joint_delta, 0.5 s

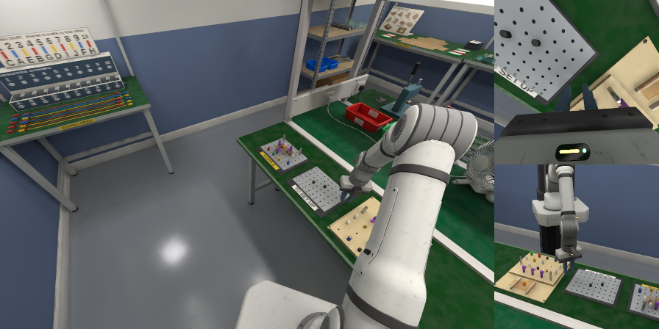R joints 8 48 98 0 34 -17, 615 -80 816, 0 0 -100, 14 -99 0, 22. Torso joints 518. Base. Camera 1 175 1551, 66 22 -72, 31 -95 0

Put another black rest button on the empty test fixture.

R617449626498428339500 B500500500
